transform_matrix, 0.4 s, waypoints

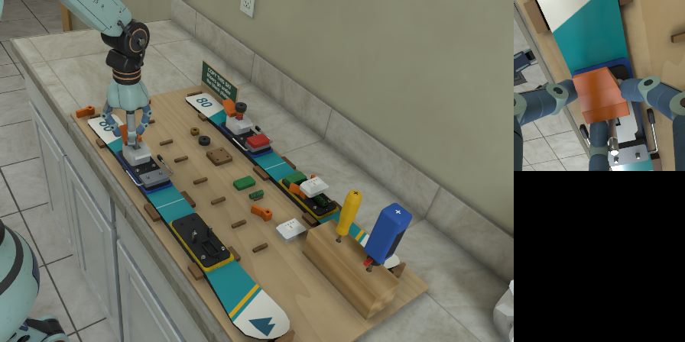R 351 114 86, 0 1 -100, 68 -74 -1, 39, tips 0 -28 146, 25 14 146, -23 13 146. Base. Camera -25 -763 750, 53 58 -62, 80 -59 13
matrix: 0.735 0.678 -0.002 0.351 0.678 -0.735 0.007 0.114 0.003 -0.007 -1.000 0.086; gripper: 0.039; thumb: 0.000 -0.028 0.146; index: 0.025 0.014 0.146; middle: -0.023 0.013 0.146
base: 0.000 0.000 0.000

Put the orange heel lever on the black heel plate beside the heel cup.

matrix: 0.728 0.685 -0.002 0.351 0.685 -0.728 0.016 0.114 0.010 -0.013 -1.000 0.086; gripper: 0.044; thumb: 0.000 -0.030 0.146; index: 0.027 0.015 0.146; middle: -0.025 0.014 0.146
